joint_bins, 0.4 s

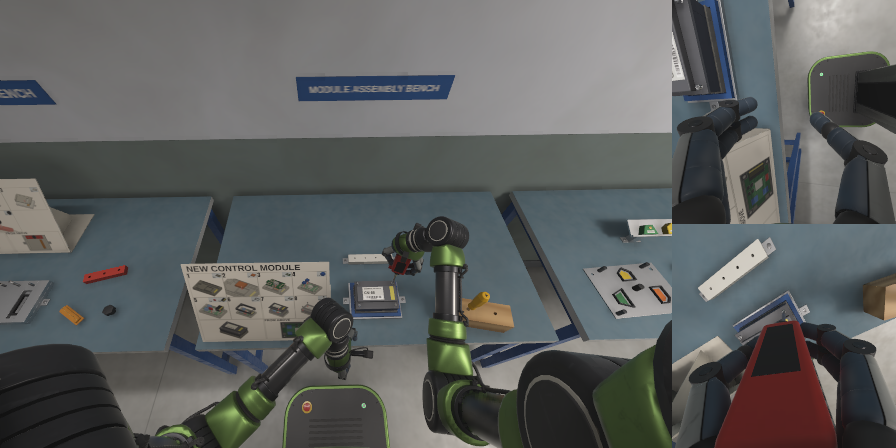R joints 8 1 109 38 -94 115, 488 -210 197, 1 0 -100, -43 -90 0, 35, tips 0 -27 144, 12 24 146, -12 26 146. L joints -46 -12 108 26 -110 36, 262 -43 108, 18 -26 -95, -96 17 -23, 58, tips 0 38 145, 12 -37 147, -12 -37 146. Torso joints 823. Base. Camera 105 -2 968, 58 -1 -82, -2 -100 0

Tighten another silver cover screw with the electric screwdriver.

103 128 140 118 135 158 41 128 128 128 128 128 128 128 128 128 128 128 128 128 128 128 118 128 128 128 128 128 128 128 128 128 128 128 128 128
